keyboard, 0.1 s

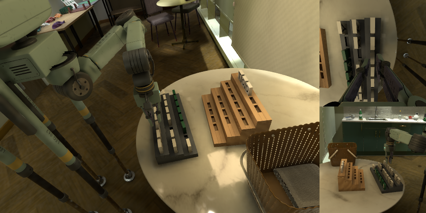R -112 469 469, 0 100 0, -99 0 -11, 17. Base. Camera 1346, -13 65 75, 98 19 0

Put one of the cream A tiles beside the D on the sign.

> f10 z7
